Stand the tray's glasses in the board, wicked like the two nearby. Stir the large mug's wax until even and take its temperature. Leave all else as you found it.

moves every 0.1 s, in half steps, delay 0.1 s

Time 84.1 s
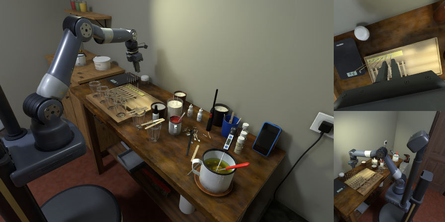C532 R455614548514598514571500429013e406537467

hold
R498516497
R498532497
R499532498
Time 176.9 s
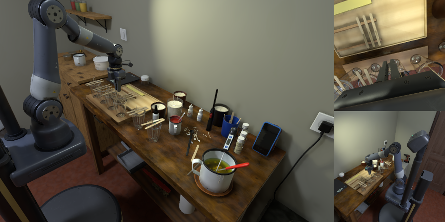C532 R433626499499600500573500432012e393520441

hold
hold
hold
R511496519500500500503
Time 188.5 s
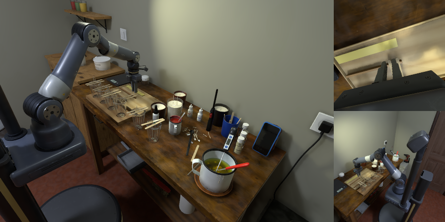C532 R450644534500600499569500428016e412543472

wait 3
R499512498
R499524498
R499524498
R499514498
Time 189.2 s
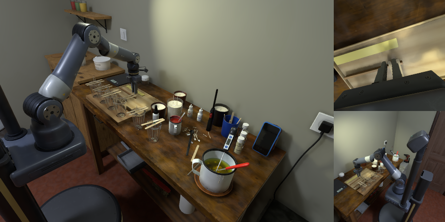C532 R450647534500600499569500428016e412544473

R499508498
hold
R501500497
R501498497500500500491
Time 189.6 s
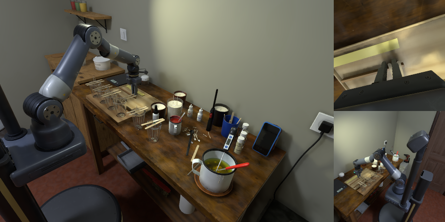C532 R450650534500600499569500428016e413545474

hold
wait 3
R499498498500500500497
hold
hold
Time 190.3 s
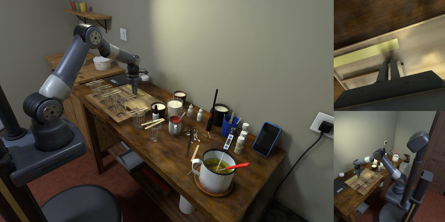C532 R450650534500600499569500428009e413545474

hold
R499470496
R499438496
R501410497
R498400494
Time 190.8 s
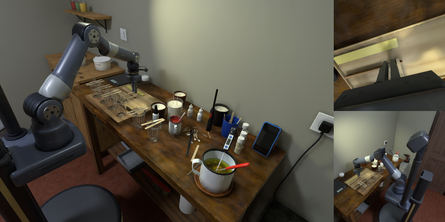C532 R450643534500600499569500428009e411542472

R500398478
R498404458500498500500
R499424431500494500500
R498448407500494500500
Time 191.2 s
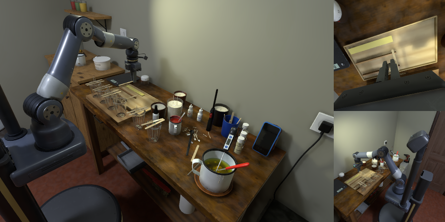C532 R450622530500600499570500428009e407534463

R499464395500494500500
R499472395
R504482394498496501500
R505492393
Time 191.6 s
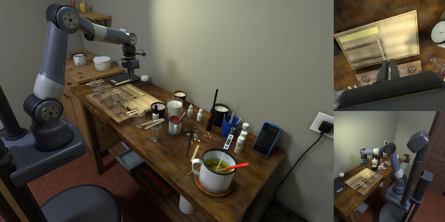C532 R450613509500600500573500431009e401524447

R507500392
R506504397500500500500
R497510420
R488514446
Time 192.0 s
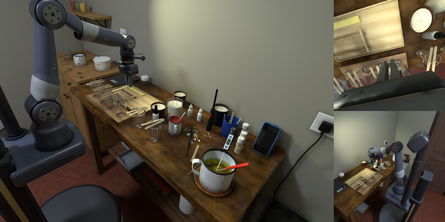C532 R452613489500600500573500432009e395519434

R489510473
hold
R502500499
hold
